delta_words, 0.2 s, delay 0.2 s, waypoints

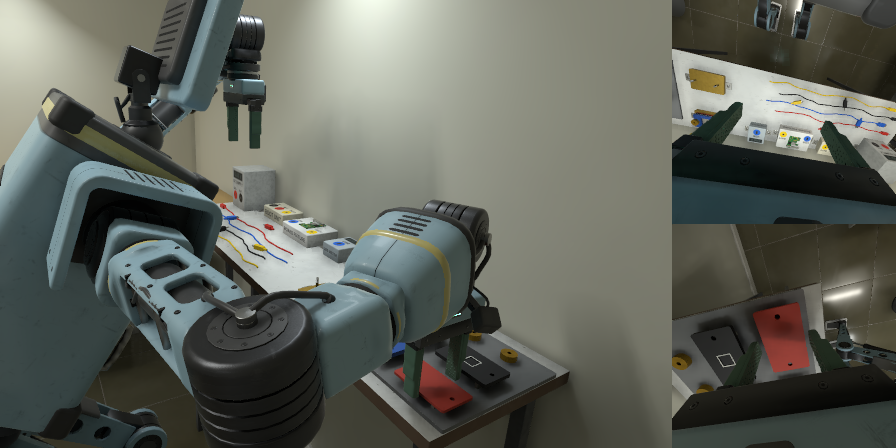R 151 371 532, 0 100 1, -84 1 -54, 66. L -190 119 980, 0 100 0, -54 0 84, 110. Base. Camera 402, 2 29 96, 100 -5 0

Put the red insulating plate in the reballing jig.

R right 0 tipaway 0 close 15 L right 0 B499500500
